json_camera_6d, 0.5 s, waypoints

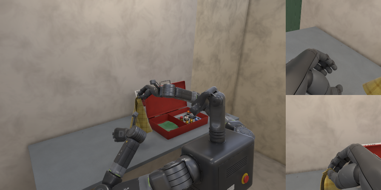R -21 12 1212, -73 56 39, -11 -65 75, 0, tips 17 44 122, 21 58 125, 4 56 125, -13 52 122, -27 54 109. L -114 223 1143, 9 25 97, 99 3 -10, 36, tips 15 -21 124, 21 -72 126, 4 -73 125, -12 -73 122, -28 -75 109. Base. Camera 782, -1 -94 -34
{"right": {"position": [-0.021, 0.012, 1.212], "rotation": [-0.676, -0.504, -0.537, -0.108, -0.653, 0.749], "gripper": 0.000, "thumb": [0.017, 0.044, 0.122], "index": [0.021, 0.058, 0.125], "middle": [0.004, 0.056, 0.125], "ring": [-0.013, 0.052, 0.122], "little": [-0.027, 0.054, 0.109]}, "left": {"position": [-0.114, 0.223, 1.143], "rotation": [0.055, -0.969, 0.242, 0.995, 0.032, -0.098], "gripper": 0.036, "thumb": [0.015, -0.021, 0.124], "index": [0.021, -0.072, 0.126], "middle": [0.004, -0.073, 0.125], "ring": [-0.012, -0.073, 0.122], "little": [-0.028, -0.075, 0.109]}, "base": [0.000, 0.000, 0.000]}

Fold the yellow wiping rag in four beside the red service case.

{"right": {"position": [-0.040, 0.011, 1.217], "rotation": [-0.720, -0.539, -0.438, 0.034, -0.657, 0.753], "gripper": 0.000, "thumb": [0.017, 0.056, 0.117], "index": [0.020, 0.047, 0.121], "middle": [0.004, 0.052, 0.123], "ring": [-0.013, 0.052, 0.122], "little": [-0.027, 0.055, 0.109]}, "left": {"position": [-0.100, 0.216, 1.150], "rotation": [-0.058, -0.982, 0.179, 0.995, -0.042, 0.095], "gripper": 0.036, "thumb": [0.015, -0.021, 0.124], "index": [0.021, -0.072, 0.126], "middle": [0.004, -0.072, 0.125], "ring": [-0.012, -0.073, 0.122], "little": [-0.027, -0.075, 0.109]}, "base": [0.000, 0.000, 0.000]}
